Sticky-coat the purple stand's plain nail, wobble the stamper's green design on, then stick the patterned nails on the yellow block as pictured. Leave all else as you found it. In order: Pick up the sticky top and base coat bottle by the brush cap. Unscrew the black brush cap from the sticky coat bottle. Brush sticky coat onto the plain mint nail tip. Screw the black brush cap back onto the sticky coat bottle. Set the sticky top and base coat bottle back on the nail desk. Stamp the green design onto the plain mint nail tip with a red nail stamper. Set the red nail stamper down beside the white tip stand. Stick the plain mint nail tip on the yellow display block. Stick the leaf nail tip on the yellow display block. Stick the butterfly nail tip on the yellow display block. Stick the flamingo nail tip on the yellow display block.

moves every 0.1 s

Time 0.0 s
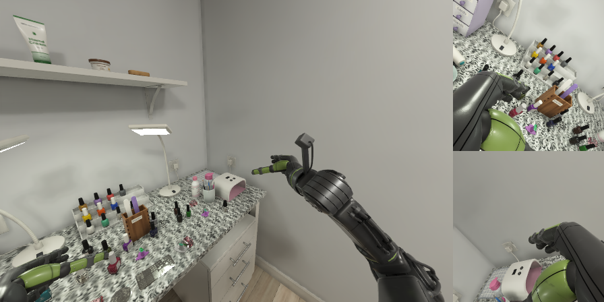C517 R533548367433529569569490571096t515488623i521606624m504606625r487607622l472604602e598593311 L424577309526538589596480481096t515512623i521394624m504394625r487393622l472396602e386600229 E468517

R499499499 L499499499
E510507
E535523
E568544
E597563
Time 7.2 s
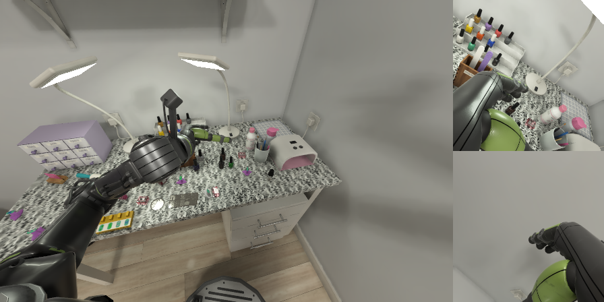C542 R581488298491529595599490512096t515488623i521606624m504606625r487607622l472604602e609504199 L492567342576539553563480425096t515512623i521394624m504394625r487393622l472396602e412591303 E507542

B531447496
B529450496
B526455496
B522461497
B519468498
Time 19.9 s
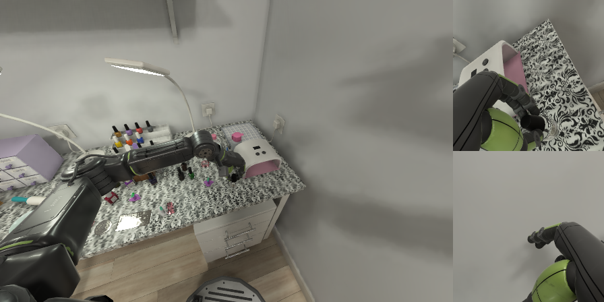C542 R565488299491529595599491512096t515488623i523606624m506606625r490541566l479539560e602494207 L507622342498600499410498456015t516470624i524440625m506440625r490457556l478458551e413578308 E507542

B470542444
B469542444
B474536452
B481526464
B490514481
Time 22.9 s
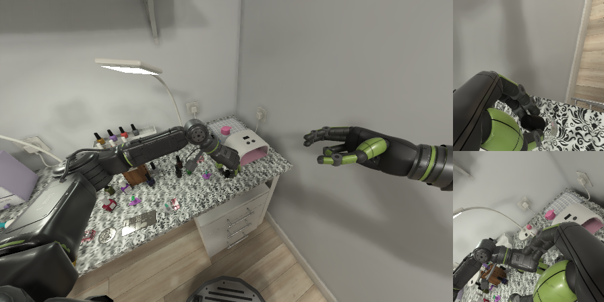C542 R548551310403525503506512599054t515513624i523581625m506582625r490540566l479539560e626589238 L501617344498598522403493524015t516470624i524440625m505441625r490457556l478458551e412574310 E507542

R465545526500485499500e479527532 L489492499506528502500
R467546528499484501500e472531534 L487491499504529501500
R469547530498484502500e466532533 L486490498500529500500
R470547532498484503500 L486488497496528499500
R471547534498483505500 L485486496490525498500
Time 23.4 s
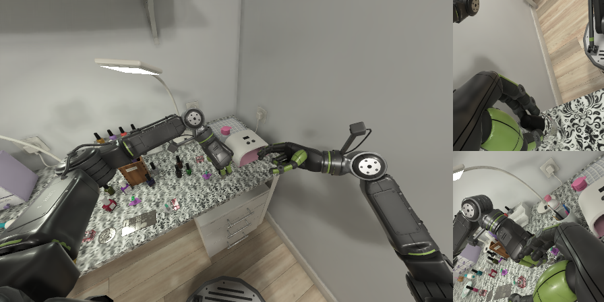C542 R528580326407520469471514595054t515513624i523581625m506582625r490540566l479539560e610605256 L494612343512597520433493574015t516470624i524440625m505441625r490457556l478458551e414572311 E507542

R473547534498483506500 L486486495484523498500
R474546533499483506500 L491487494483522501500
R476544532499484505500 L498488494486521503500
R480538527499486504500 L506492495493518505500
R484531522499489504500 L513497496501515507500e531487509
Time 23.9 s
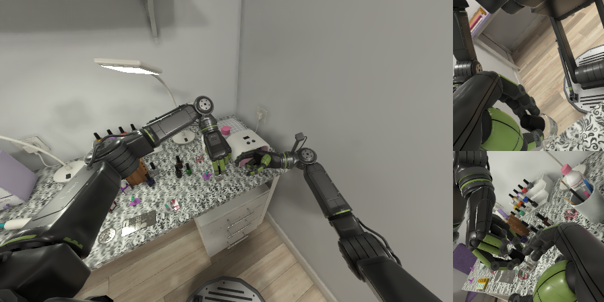C542 R516601341418509443444512582054t515513624i523581625m506582625r490540566l479539560e586610275 L492606340511599492462512592015t516470624i524440625m505441625r490457556l478458551e429569316 E507542

R485527519499491503500 L517499497505513508500e530483508
R484525516499491503500 L515499498506511507500e524483505
R479524510498491503500 L508499498504506504500e514490503
R478519504499493502500 L502499499e505496501
R486510500500496500500
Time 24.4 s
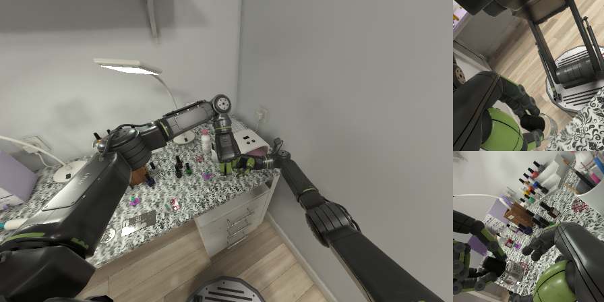C542 R505615347430501428429509570054t515513624i523581625m506582625r490540566l479539560e567601290 L497607340501600498477502597015t516470624i524440625m505441625r490457556l478458551e439562318 E507542

hold
hold
R502499499500501500500
hold
hold
hold
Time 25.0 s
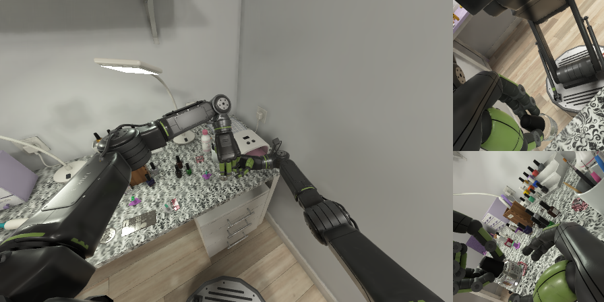C542 R505616347430502429429510570054t515513624i523581625m506582625r490540566l479539560e565600291 L497607340501600498477502597015t516470624i524440625m505441625r490457556l478458551e438562318 E507542

hold
hold
L501499498
hold
Lt499481494i498509497m500513493
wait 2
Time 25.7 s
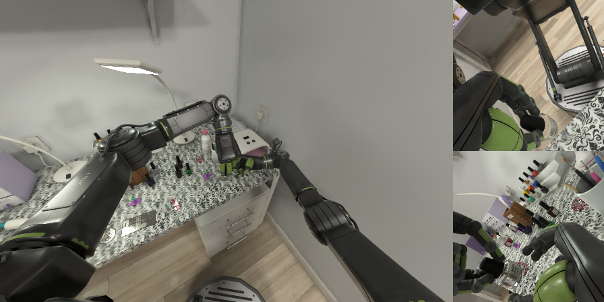C542 R505616347430502429429510570054t515513624i523581625m506582625r490540566l479539560e565600291 L498607340501600498477502597015t515471624i524440625m506441625r490457556l478458551e439562319 E507542

hold
hold
R491497493500500502500t500503500i500499500m500499500
R482495487500500503500t500512499i500495500m500495499r500500498l500500499
R483496486499500503500t500506500i500498500m500498500r500500499l501500500
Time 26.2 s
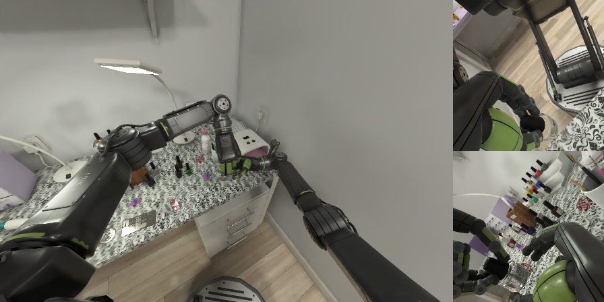C542 R503615346430501429429508570052t515514624i523581625m506581625r490540566l479539560e565604289 L498607340501600498477502597015t514471624i524441625m506441625r490457556l478458551e438562318 E507542

R489497489t501514498i500493499m500493499r500500498l500500498
R494499493t500495501i500501500m500500501r500500501l500500501
R498499497t500493500i500501500l500500501 Lt502480494i498508497
Rt500491501
Rt500503500i500495500m500495500
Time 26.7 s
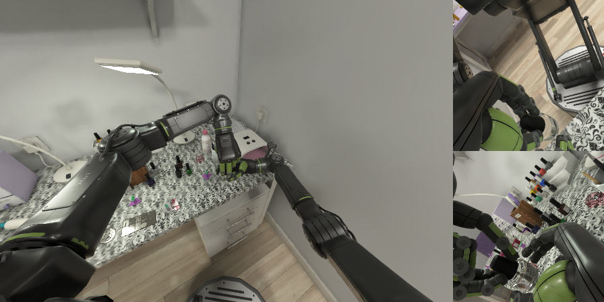C542 R498614342430499429429508570047t515516624i523578625m506578626r490540566l479539560e565607286 L498607340501600498477502597015t515471624i523441625m506441625r490457556l478458551e439562319 E507542

Ri500495500
Rt500506500i500495500m500494500
Rt500505500i500495500m500495500
Rt500499500m500495500
Rt500499500i500495500m500495500
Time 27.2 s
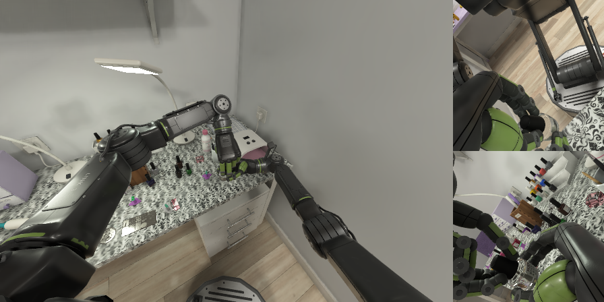C542 R498614342430499429429508570035t515520625i523570625m506570626r490540566l479539560e565607286 L498607340501600498477502597015t515471624i523440625m506441625r490457556l478458551e439562319 E507542

Ri500495500m500499500
Ri500495500
Rt501516497i499495498m500493497r500500499l500500499
Rt502530492i498488496m500486495r500500497l500500497
Rt504540485i498483493m499481492l501500497
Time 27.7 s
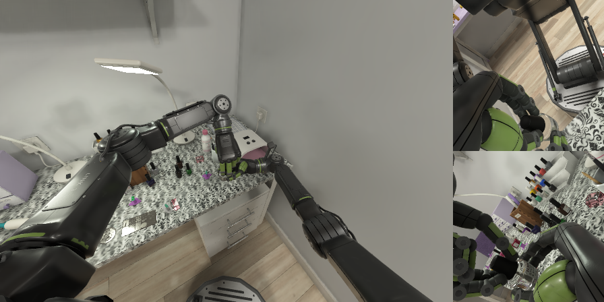C542 R498614342430499429429508570032t515520625i523567625m506567625r490540566l479539559e565607286 L498607340501600498477502597015t515471624i523440625m506441625r490457556l478458551e439562319 E507542

Rt504538486i498482494r500500497
Rt504538486i498481494m499481492r500500497l501501497
hold
Rr500500497l500500498
Rr500500497l500500498 Lt502476491i498510496m499514492
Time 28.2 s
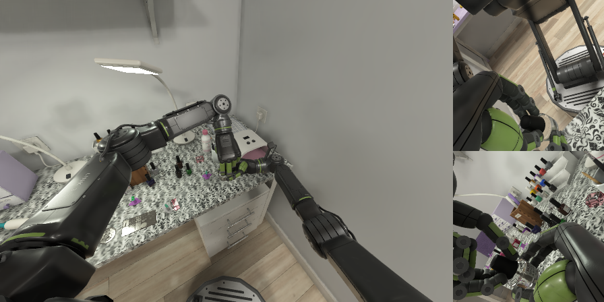C542 R498614342430499429429508570030t515522624i524567625m505567625r491540560l479540554e565607286 L498607340501600498477502597015t515471624i523440625m506441625r490457556l478458551e439562319 E507542

L500498498500495500500t503470488i498513495m499517490
Rr499501497l500501498 L500498498501490499500t503469487i498514495m500518490
L501499498501488499500t504468487i498515495m501519489
L500499498501487499500i497516494
Rt505538485r500501499l500501499 L501498498501487499500i496518493m504515491
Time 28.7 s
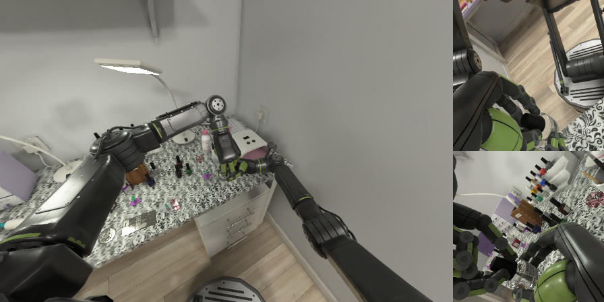C542 R499614342430499429429508570030t514522624i524566625m505567625r490541557l479541552e565607286 L498607339502600500461501592011t514469624i524440626m502445623r490457556l478458551e433564318 E507542

R500499499500501500500 L500498499500487500500
L500499499500487500500
Rr500502499 L500499498501488499500m501515492
L500499498501488499500
L501499498500487499500e488500497
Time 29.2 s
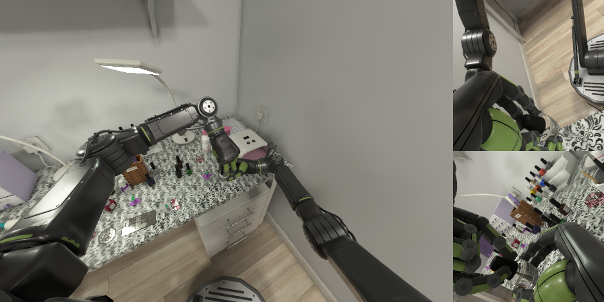C542 R499614342430499429429508570030t514522624i524567625m505567625r490543556l478542551e565607286 L498607339503600502440501580011t511469624i522440625m501447622r490457556l478458551e426565316 E507542

L501498499500487499500t509468487m504514491
L501498499501487500500
L501499498501487500500
L500499499500487500500m502513492
L500499499500487500500
